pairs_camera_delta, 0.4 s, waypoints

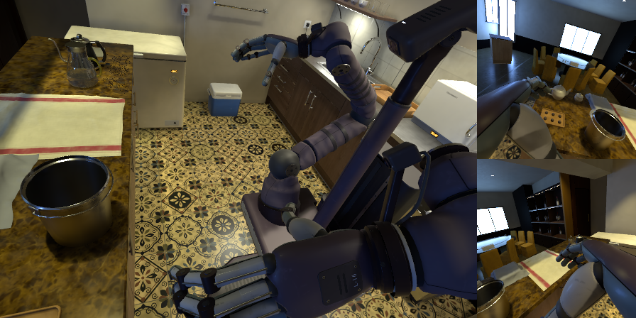R 34 -264 733, -74 67 4, -63 -72 30, 114, tips 15 -24 137, 21 109 141, 4 107 141, -13 110 136, -28 111 118. L -1 97 322, -62 2 79, 75 -28 60, 114, tips 15 48 121, 21 -133 124, 4 -134 123, -13 -134 119, -31 -130 103. Camera 1690, 18 -75 -64

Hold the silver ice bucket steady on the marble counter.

R: position x=+0 y=+0 z=+0 grip=-32 thumb thumb_x=+0 thumb_y=+0 thumb_z=+0 index index_x=-6 index_y=+0 index_z=+0 middle middle_x=+3 middle_y=-72 middle_z=-58 ring ring_x=+3 ring_y=-78 ring_z=-61 little little_x=+4 little_y=-81 little_z=-44 | L: position x=+0 y=+0 z=+0 thumb thumb_x=+0 thumb_y=+0 thumb_z=+0 index index_x=+0 index_y=-1 index_z=+0 middle middle_x=+0 middle_y=+0 middle_z=+0 ring ring_x=+0 ring_y=+0 ring_z=+0 little little_x=-1 little_y=-3 little_z=-4
